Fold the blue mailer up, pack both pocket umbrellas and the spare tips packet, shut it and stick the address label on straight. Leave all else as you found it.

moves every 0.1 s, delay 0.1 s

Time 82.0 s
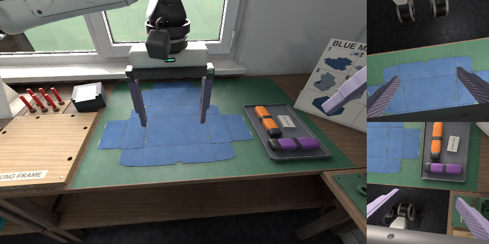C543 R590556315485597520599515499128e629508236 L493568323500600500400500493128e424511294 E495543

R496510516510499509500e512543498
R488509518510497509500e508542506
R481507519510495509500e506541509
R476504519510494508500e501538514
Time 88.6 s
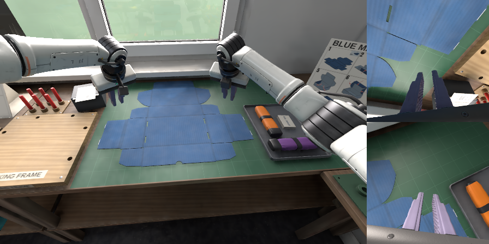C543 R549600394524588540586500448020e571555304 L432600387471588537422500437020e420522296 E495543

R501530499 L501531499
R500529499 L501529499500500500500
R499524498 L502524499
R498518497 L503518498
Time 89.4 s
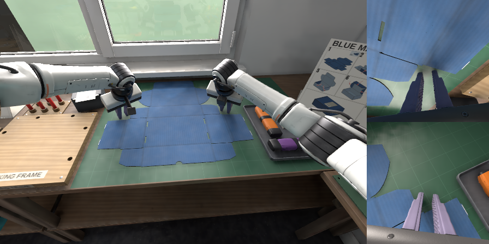C543 R547616391525588541586500448020e572563302 L434616384469587538422500437020e421531297 E495543

R497503463 L500503463
R497503455e530505489 L500504455
R498503450e530502488 L501504449e470492486
R499503451e528499489 L502504448e471496486
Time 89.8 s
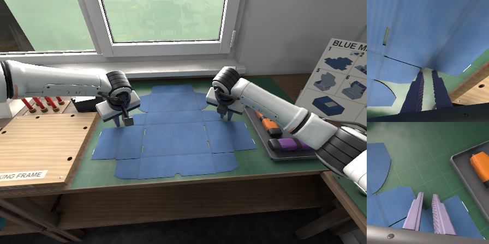C543 R545615377525587542586500448019e583566297 L435616371470587539422501438019e411524293 E495543

R499504451e525497490 L502504450
R500503452e523493491 L502504450
R501504458e518495492 L503503458
R500504468 L503503467
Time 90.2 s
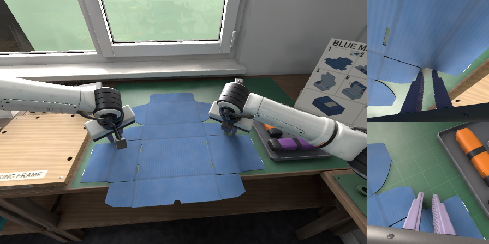C543 R545616357525587542586501448019e594565292 L435616350470587539422501438019e400521288 E495543

R500503481 L502503480
hold
hold
hold
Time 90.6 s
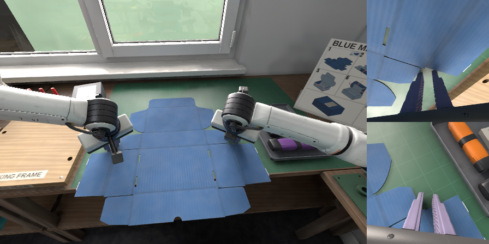C543 R546616349525587542586501448020e597565291 L435616342470588538422501438019e398519286 E495543

R501491500 L498493500
R500479502498498501500e503480506 L494484502498499498481
R488473496497489500500e501476508 L492483505496495490500
R473478484494480499500 L493492503493491482500
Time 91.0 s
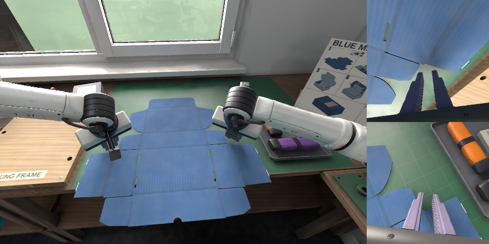C543 R546611350524588541586500449020e598561292 L434612343471588537422501437020e396518284 E495543

R464488478493475499500 L494497503492490478500
R461498475493474499540 L494498503492490478500
R460502474494474499540 L494497503493489478500
R460503474494475499540 L494497503493489478500
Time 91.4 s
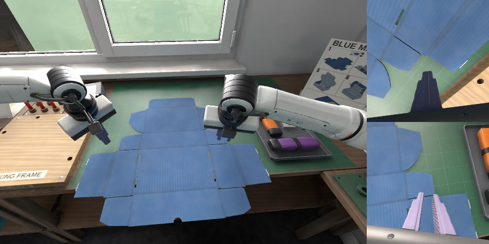C543 R531605341511592539598496482020e595556295 L431610344495597523434514426000e385521277 E495543

R460503474493475499540 L493496503493489478500
R460502474493474499540 L493497503492490478500
R460502474494474499531 L494498503492490478500
R461503474494475499500 L495497503493489477500
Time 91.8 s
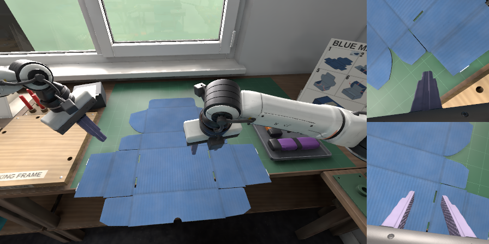C543 R514607330499595531597494522060e588556299 L428608345525596512454523414000e378528271 E495543

R461504475493475500500 L495497504493489478500
R461506475493474500500e473505506 L495497505492489478500
R462514476494474499500e472509504 L497497505492489478500
R466520479494476499500 L498497506493490478500
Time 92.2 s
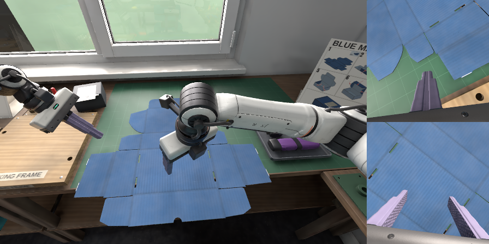C543 R496608319490597520581497558091e577557302 L426607347554584508478523405000e376536269 E495543

R480518488496486500500 L500498507493490478500
R494513496501496501500 L502499507492489478500
R500507499514500501500 L503498506492489478500
R501501500526500502500 L505498506493489478500
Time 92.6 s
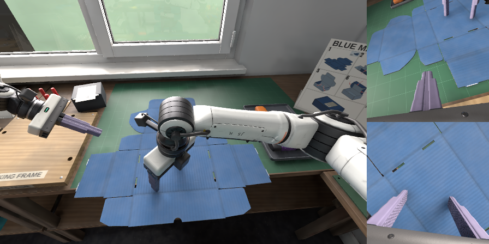C543 R487616313487598513566499575091e570560303 L426606350578562509500515401000e377546271 E495543

R501501500530500502500 L507501506493490480500
R501501500527500502500 L513502507494493483500
R501503500516500502500 L528502508497499487500
L541503509500506491500
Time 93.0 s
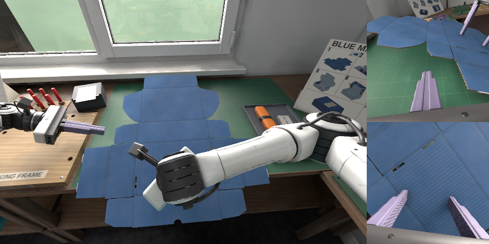C543 R486614313484584551566470569091e568561303 L430606353591538516517501401000e381555272 E495543

R500505502 L550502509501509492500
L553501507501508492500
L554500506501506493500e529509518
R501505502499500499500e499496501 L551498505500503493500e521506512
